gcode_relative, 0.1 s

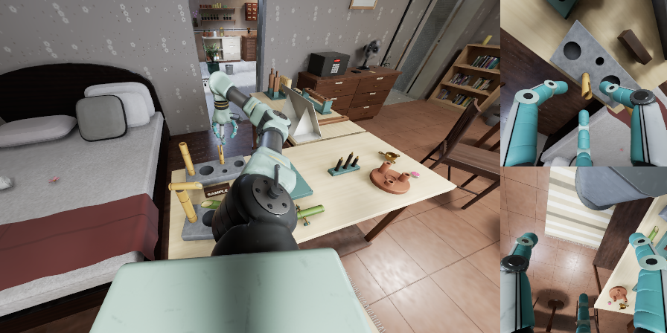R 382 11 451, 0 0 -100, 0 100 0, 142, tips 0 -82 147, 71 41 147, -71 41 147. L -44 777 209, -3 1 -100, -9 -100 -1, 56, tips 0 36 147, 31 -18 146, -31 -18 147. Base. Head 86 42. Camera 29 87 641, 5 74 -67, 100 -7 0

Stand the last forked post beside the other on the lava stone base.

T1 G91 G1 X0.3 Y-0.2 Z-0.1
T2 G91 G1 X24.1 Y-8.3 Z-1.1 A0.0 B0.0 C0.0 S55.7
